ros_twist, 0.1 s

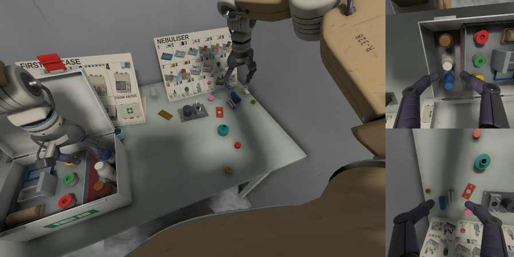R 502 -405 182, -3 -21 -98, 12 97 -21, 61, tips 0 -39 146, 0 39 147. L 380 172 174, 0 0 -100, 8 100 0, 40, tips 0 29 146, 0 -28 147. Base. Camera 89 -29 564, 56 -23 -80, -38 -92 0

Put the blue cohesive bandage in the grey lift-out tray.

right_twist: {linear: {x: -0.003, y: 0.002, z: 0.003}, angular: {x: 0.00, y: 0.00, z: 0.00}}
right_gripper: {position: 0.060}
right_thumb: {thumb_x: 0.000, thumb_y: 0.000, thumb_z: 0.000}
right_index: {index_x: 0.000, index_y: 0.000, index_z: 0.000}
left_twist: {linear: {x: -0.004, y: 0.002, z: 0.001}, angular: {x: 0.00, y: 0.00, z: 0.00}}
left_gripper: {position: 0.040}
left_thumb: {thumb_x: 0.000, thumb_y: 0.000, thumb_z: 0.000}
left_index: {index_x: 0.000, index_y: 0.000, index_z: 0.000}
cmd_vel: {linear: {x: 0.068, y: -0.220}, angular: {z: 0.26}}
